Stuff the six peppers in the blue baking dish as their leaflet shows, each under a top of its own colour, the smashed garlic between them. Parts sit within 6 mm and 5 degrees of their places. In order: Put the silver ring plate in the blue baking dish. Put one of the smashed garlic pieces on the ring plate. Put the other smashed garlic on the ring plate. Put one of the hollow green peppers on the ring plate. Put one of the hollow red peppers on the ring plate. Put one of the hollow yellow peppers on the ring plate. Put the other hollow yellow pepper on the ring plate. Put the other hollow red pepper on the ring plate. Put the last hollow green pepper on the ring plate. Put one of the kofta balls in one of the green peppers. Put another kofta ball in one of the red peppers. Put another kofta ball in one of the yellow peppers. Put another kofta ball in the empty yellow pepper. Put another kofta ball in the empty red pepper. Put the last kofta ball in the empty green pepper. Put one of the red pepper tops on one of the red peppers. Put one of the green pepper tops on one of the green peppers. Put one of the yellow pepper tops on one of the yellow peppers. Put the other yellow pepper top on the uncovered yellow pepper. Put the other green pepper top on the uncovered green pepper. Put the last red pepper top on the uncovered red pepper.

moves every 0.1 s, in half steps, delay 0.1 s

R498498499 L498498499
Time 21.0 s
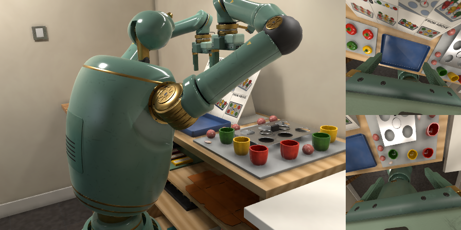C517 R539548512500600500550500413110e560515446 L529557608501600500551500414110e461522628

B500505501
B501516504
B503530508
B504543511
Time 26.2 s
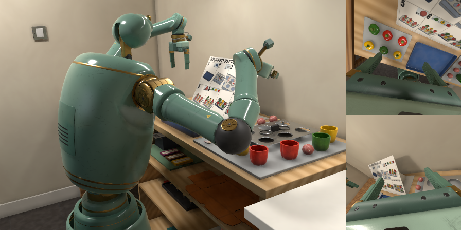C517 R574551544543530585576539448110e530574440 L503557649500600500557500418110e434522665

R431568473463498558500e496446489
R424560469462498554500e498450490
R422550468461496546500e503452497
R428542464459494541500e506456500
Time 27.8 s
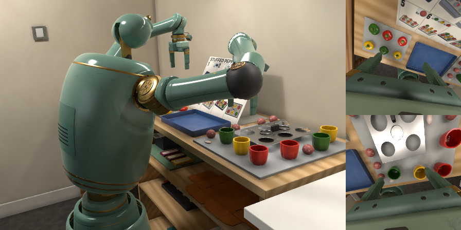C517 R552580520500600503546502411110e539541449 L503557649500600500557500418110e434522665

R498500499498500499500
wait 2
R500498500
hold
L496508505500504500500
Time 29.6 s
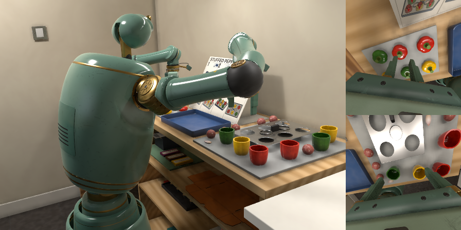C517 R552580520500600500546500411110e539540450 L494596670500600500494500400031e423554676

R498500499 L500500500
R498502499 L500502500
Re500494500 Le500502497
Re498484499 Le498496493
R498498499500500500500e496476499 Le497488492
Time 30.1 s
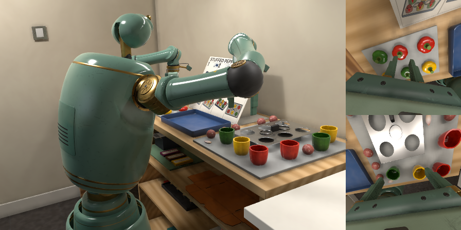C517 R552581520500600500546500411110e539540450 L494596670500600500494500400031e423554676

Re494474498 Le497486492
Re494474498 L500500500e495484490
R500498500e494476498 Le495484490
Re497484497 Le495488493
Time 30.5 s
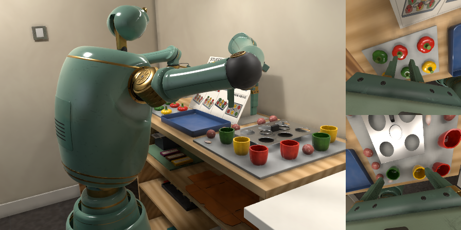C517 R552581520500600500546500411110e538534449 L494596670499600500494500400031e422551674

R498498499 L498498499
hold
R500498500
hold
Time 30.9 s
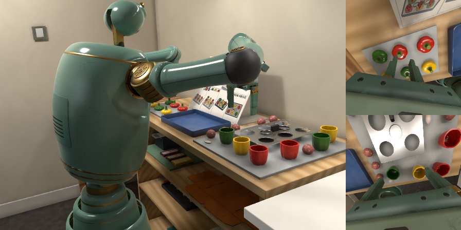C517 R552581520500600500546500411110e537532449 L494596670499600500494500400031e422549673

hold
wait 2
R500498497
R502498494500502500500
R503498490500504500500e494496495
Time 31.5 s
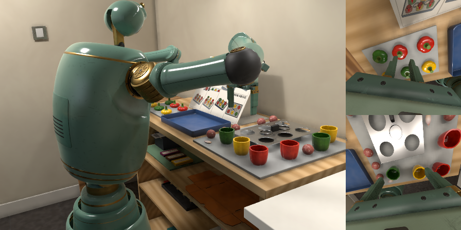C517 R552580520500600500546500411110e537532449 L494596670500600500494500400031e422549673

R506496487498506499500e492494491
R507496482500506497500e489498488
R508496481500508497500e489500488
R510496479500508500500e488498487
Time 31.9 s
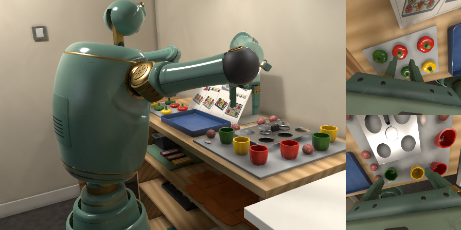C517 R554580517501600500542499409110e536532447 L494596670500600500494500400031e422549673

R511496475500510500500e486500485
R511496472501512498500e483506480
R508498472503512500500e481508479
R508500472502510501500e483510480
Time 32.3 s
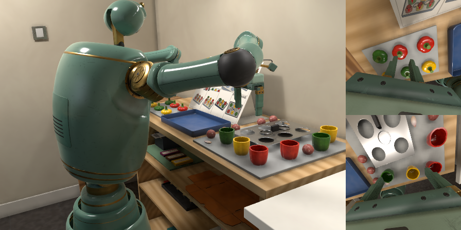C517 R556579511501600500535500406110e532532443 L494596670500600500494500400031e422549673

R507502474502510501500e483512480
R508504475503512503500e483516480
R505506478505510504500e484522481
R503510484505508504500e488520487
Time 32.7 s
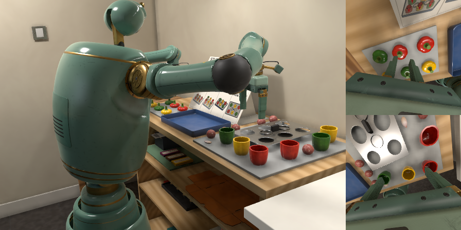C517 R558580505500600503527503404110e529535438 L494596670500600500494500400031e422549673

R503512490507508504500e489526491
R502512494507506504500e495532493
R500512497506504505500e500530497
R500514506508502507500e501526498
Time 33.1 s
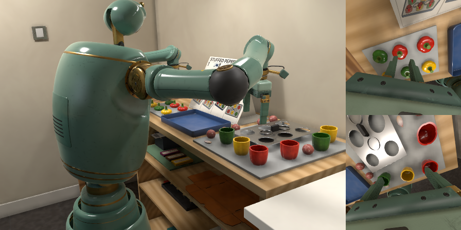C517 R559582503497600508521509403110e527542436 L494596670500600500494500400031e422549673

R500514513508500507500 L500500500
R500512518506496505500
R499510523506494502500
R498508527506494502500e531616535
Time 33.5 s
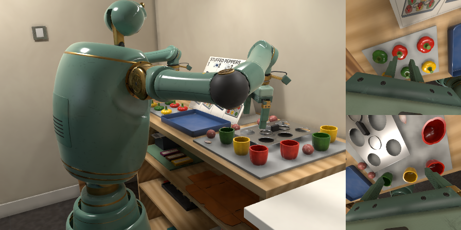C517 R559585505493599513520514403110e527542436 L494596670500600500494500400031e422549673

R501504530503492503500
R503506534505490504500
R503506542503488503500
R502504549503486503500
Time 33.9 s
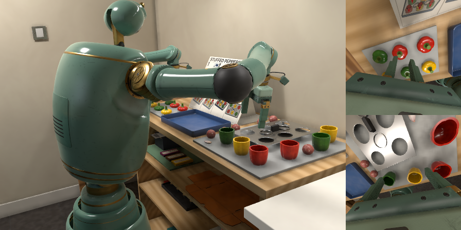C517 R559587510491599514526516405110e530541439 L494596670500600500494500400031e422549673

R501502554502484501500
R502498549500484497500
R502492531497488495500e522470527
R503486521495490493500
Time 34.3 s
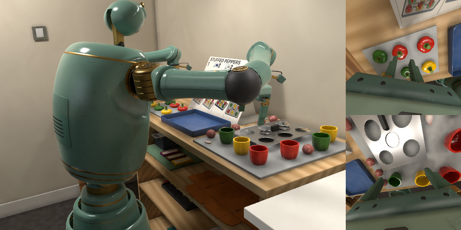C517 R560587520489599513535516408110e537543446 L494596670500600500494500400031e422549673

R504486517495492493500
R505490515494492495500
R507488514492494493500
R505486510492494493500
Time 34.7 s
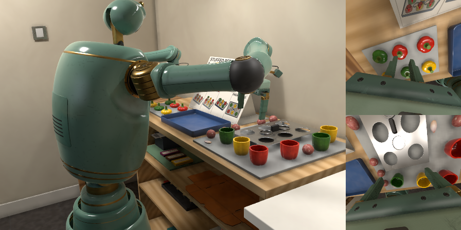C517 R561585523493599508541511410110e540538451 L494596670500600500494500400031e422549673

R505486507494496495500
R505488504495496493500e518552518 Le501500498
R503490503495496493500e515548516
R506492500495498496500
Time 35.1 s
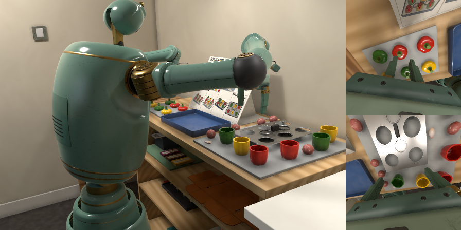C517 R562582526497600503546504411110e544539456 L494596670500600500494500400031e422549673

R503490500497500497500
R500496500497500497500
hold
hold
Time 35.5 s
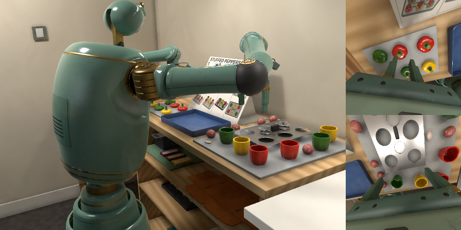C517 R563580526500600500547500412110e545541458 L494596670500600500494500400031e422549673

hold
hold
hold
R500498497
R500498494
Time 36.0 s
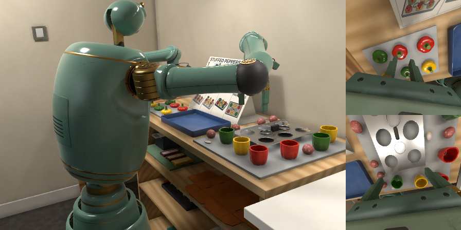C517 R563580526500600500547500412110e545541458 L494596670500600500494500400031e422549673

R501500493
hold
hold
R498498499
